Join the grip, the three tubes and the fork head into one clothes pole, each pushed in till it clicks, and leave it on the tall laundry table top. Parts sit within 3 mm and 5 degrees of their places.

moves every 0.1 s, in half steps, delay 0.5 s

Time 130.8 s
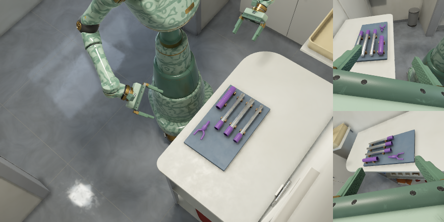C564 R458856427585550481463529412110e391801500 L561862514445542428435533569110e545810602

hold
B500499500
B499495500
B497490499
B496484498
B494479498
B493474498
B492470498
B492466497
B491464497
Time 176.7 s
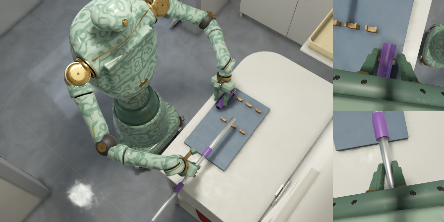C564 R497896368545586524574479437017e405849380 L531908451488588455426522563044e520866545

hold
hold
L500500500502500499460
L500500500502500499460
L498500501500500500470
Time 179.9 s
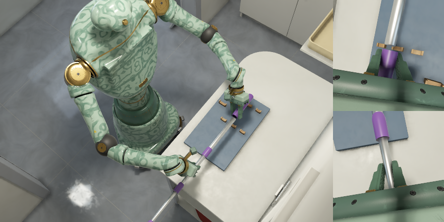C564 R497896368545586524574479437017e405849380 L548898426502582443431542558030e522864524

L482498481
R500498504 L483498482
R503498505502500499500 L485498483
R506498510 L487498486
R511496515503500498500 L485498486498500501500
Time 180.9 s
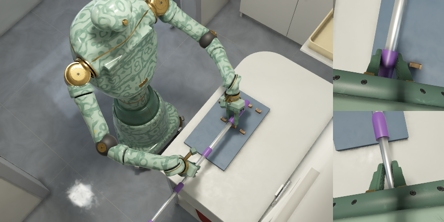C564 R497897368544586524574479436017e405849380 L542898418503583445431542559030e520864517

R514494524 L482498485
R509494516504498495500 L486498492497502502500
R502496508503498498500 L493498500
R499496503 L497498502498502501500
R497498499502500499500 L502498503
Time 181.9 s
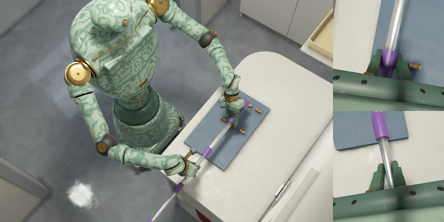C564 R497897368544587523574479437017e406849380 L542898418503583444431542559030e520864517

B505511502
B509519503
B513526504
B516533505
B519538505
B521543506
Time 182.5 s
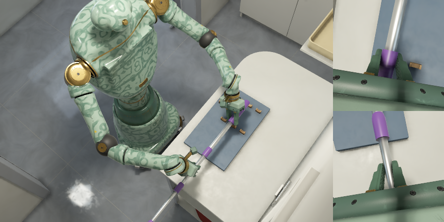C564 R498897368544587523574479436017e406849380 L542898418503583444431542559030e520864517

R499496498 B522546507
B523550508
B524551507
B524550507
L503500505500500500500 B523548507
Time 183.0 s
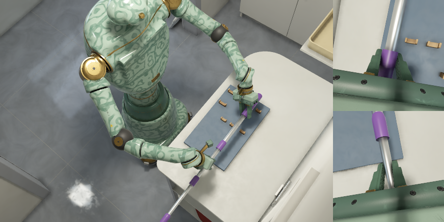C564 R517897376544587524575479438017e423849386 L561898427504583444430542558030e535864524

L500498504 B522545507
B520540506
B517535506
B514529505
B511523503
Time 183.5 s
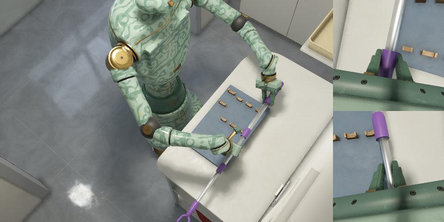C564 R544897388543587525577479440017e452849396 L587898440505583444429542556030e560864538

B507515502
B504508501
hold
hold
hold
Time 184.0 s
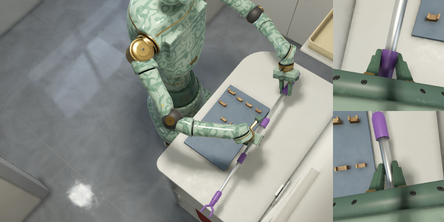C564 R568897399542587526578480441017e475849405 L609898452506583444428542555030e580864549

hold
hold
hold
hold
R498498501 L498498501
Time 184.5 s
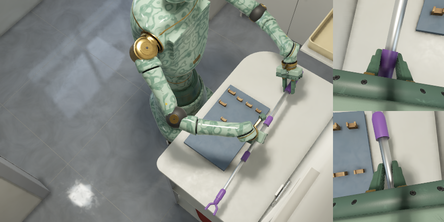C564 R572897401542587526579479442017e479849407 L613898454507583444427542554030e584864552

hold
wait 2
L500498500500500500510
L500498500500500500508
hold
hold
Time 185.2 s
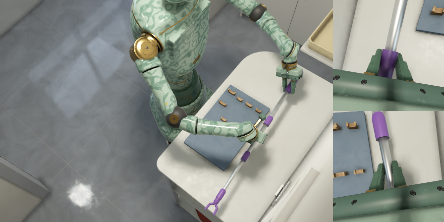C564 R572897401542587526579479442017e479849407 L613898454507583444427542554030e584864552

L498496504500500500522
L499488510
R501498502 L498476517
R504498507 L498458529
R509500516503502501500 L497442539501502502500
R521506532504502502500 L504432546503502505500
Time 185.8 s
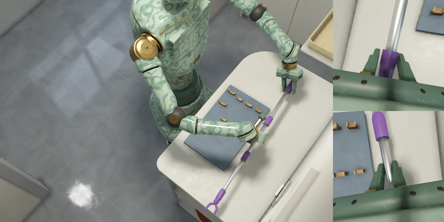C564 R572897401542587526579479442017e479849407 L613898454507583445427542554038e584864551

R531514545504502502500 L512430548505504509500
R538528552505504504500 L521432548507506512500
R535542547506506503500 L525436546508506514500
R524554537506504503500 L526440540508506514500
R514560524505504504500 L522448533507506512500
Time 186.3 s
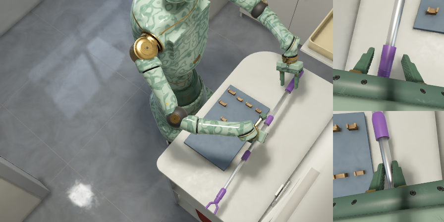C564 R573897403542587527578480441017e480849408 L613890460506583445427542555060e587862557

R507554512 L514464524506504510500
R504540507 L506480515
R501526502 L502492508501502502500
R498514501
R498504501502500499500 L500498500
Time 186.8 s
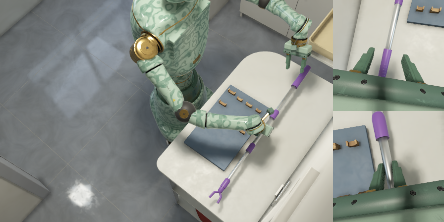C564 R581906414540587529577486437017e490852415 L618874471496586450426531560060e595851562

hold
hold
hold
hold
R500498500
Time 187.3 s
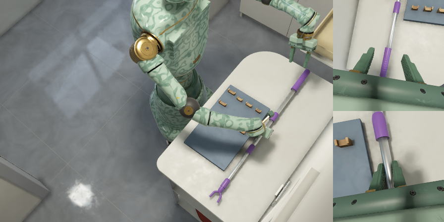C564 R582916415539587529576488436017e493854420 L621869475491587452426526562060e597846562

R497502499500500500500
R497506499
R497510499498500501500
R498508501
R498506501
R497508499 L498498501
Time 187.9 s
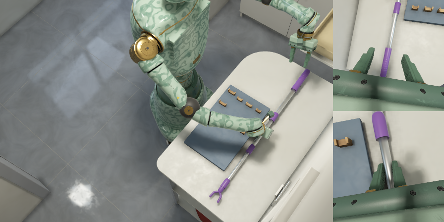C564 R582917415539587530576488436017e493854420 L621869475491587452426526562060e597846562

R499508498
R500508500
R498498501
hold
R500498500
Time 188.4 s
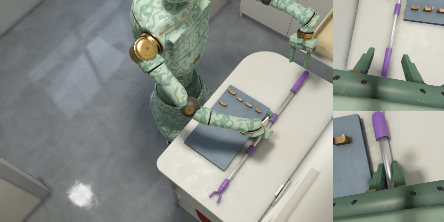C564 R582919415538588529576488437017e494855421 L621869475491587452426526562060e597846562

hold
hold
hold
R501498502500500500510
R501498502500500500508
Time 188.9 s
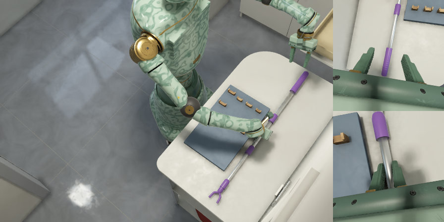C564 R582920415538588529576488437017e494855421 L621869475491587452426526562060e597846562

hold
R498500501
R497496499500500500504
R494488497
R490472494
R485454490
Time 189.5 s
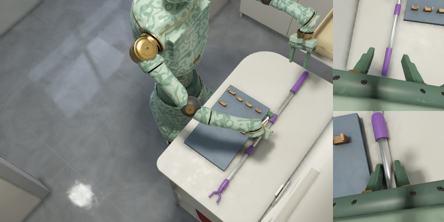C564 R582920415538588529576488436025e495855422 L621869475491587452426526562060e597846562

R485432490500500500540
R485416490500500500540
R485404490500500500520
R488394491
R488394491
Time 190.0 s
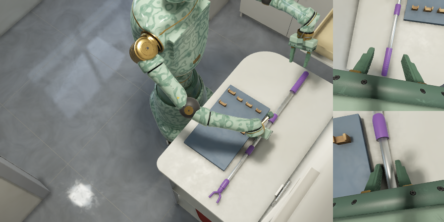C564 R581917415538588529576488436029e493855420 L621869475491587452426526562060e597846562

R489396493
R490408494
R494432497
R494458497
R497480499
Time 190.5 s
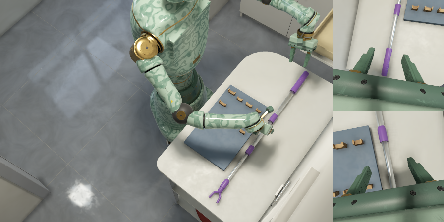C564 R578895412538588528576487436079e486849411 L621869475491587452426526562060e597846562

hold
hold
hold
hold
hold
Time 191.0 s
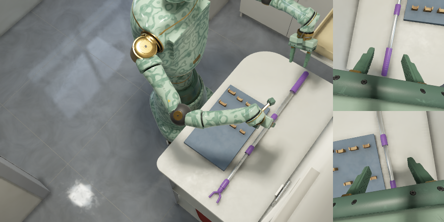C564 R575875410538588528576488436079e485840406 L621869475491587452426526562060e597846562

hold
hold
hold
hold
hold
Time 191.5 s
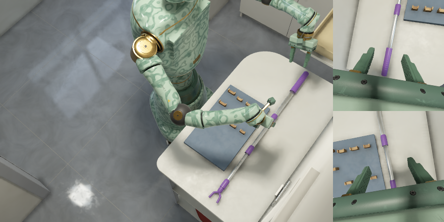C564 R575875410538588528576488437079e485839405 L621869475491587452426526562060e597846562

hold
hold
hold
hold
hold
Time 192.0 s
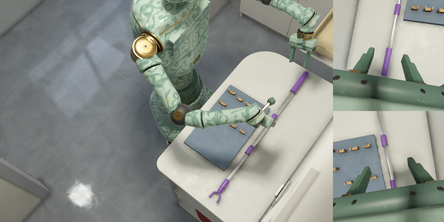C564 R575875410538588528576488437079e485839405 L621869475491587452426526562060e597846562

done
